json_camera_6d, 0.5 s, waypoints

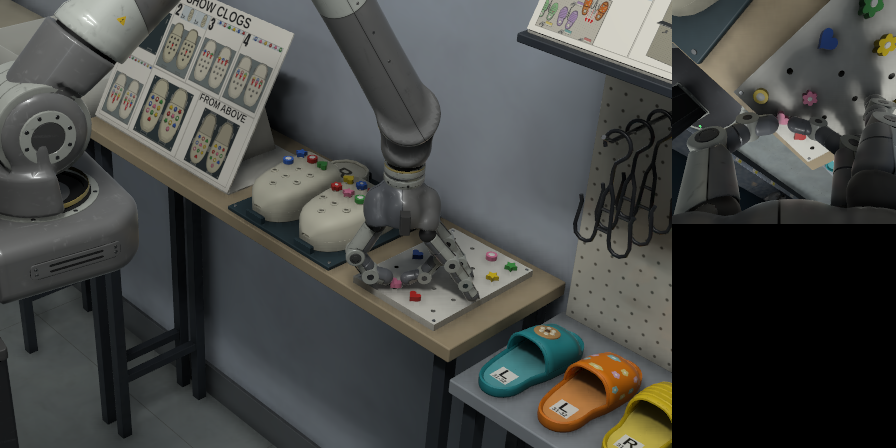R 93 88 1702, -3 86 50, 100 2 3, 10, tips 0 -19 158, 30 109 169, 0 15 160, -30 110 168. Camera 941, 4 -86 -50
{"arm": {"position": [0.093, 0.088, 1.702], "rotation": [-0.017, -0.505, 0.863, 0.999, 0.016, 0.029], "gripper": 0.010, "thumb": [0.000, -0.019, 0.158], "index": [0.030, 0.109, 0.169], "middle": [0.000, 0.015, 0.160], "ring": [-0.030, 0.110, 0.168]}}

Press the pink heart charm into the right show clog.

{"arm": {"position": [0.083, 0.038, 1.697], "rotation": [-0.298, -0.498, 0.814, 0.954, -0.136, 0.267], "gripper": 0.000, "thumb": [0.000, -0.015, 0.156], "index": [0.030, 0.104, 0.172], "middle": [0.000, 0.010, 0.158], "ring": [-0.030, 0.106, 0.171]}}
